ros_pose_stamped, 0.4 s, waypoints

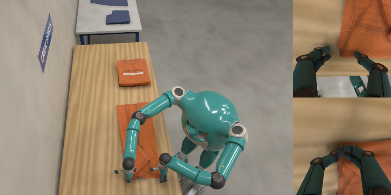R 620 -160 818, -9 -14 -99, -61 -78 17, 0, tips 0 -5 142, 12 9 145, -12 10 145. L 463 -15 829, -6 -10 -99, -59 -80 12, 60, tips 0 39 146, 12 -38 147, -12 -37 147. Base. Camera 1148 433 2375, -52 -46 -72, -68 73 3
right_pose: {position: {x: 0.6199, y: -0.1601, z: 0.8178}, orientation: {x: 0.942, y: -0.325, z: -0.020, w: 0.083}}
right_gripper: {position: 0.0000}
right_thumb: {thumb_x: 0.0000, thumb_y: -0.0046, thumb_z: 0.1416}
right_index: {index_x: 0.0115, index_y: 0.0093, index_z: 0.1450}
right_middle: {middle_x: -0.0115, middle_y: 0.0098, middle_z: 0.1449}
left_pose: {position: {x: 0.4627, y: -0.0150, z: 0.8293}, orientation: {x: 0.949, y: -0.310, z: -0.016, w: 0.056}}
left_gripper: {position: 0.0601}
left_thumb: {thumb_x: 0.0000, thumb_y: 0.0394, thumb_z: 0.1459}
left_index: {index_x: 0.0115, index_y: -0.0382, index_z: 0.1469}
left_middle: {middle_x: -0.0115, middle_y: -0.0374, middle_z: 0.1470}
base: {forward: 0.0000, left: 0.0000, turn_left: 0.000}

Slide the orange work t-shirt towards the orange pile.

right_pose: {position: {x: 0.6207, y: -0.1601, z: 0.8167}, orientation: {x: 0.942, y: -0.325, z: -0.020, w: 0.082}}
right_thumb: {thumb_x: 0.0000, thumb_y: 0.0142, thumb_z: 0.1304}
right_index: {index_x: 0.0115, index_y: -0.0086, index_z: 0.1366}
right_middle: {middle_x: -0.0115, middle_y: -0.0092, middle_z: 0.1358}
left_pose: {position: {x: 0.4625, y: -0.0175, z: 0.8281}, orientation: {x: 0.959, y: -0.279, z: -0.012, w: 0.052}}
left_gripper: {position: 0.0624}
left_thumb: {thumb_x: 0.0000, thumb_y: 0.0404, thumb_z: 0.1459}
left_index: {index_x: 0.0115, index_y: -0.0386, index_z: 0.1471}
left_middle: {middle_x: -0.0115, middle_y: -0.0392, middle_z: 0.1469}
base: {forward: 0.0000, left: -0.0003, turn_left: 0.000}
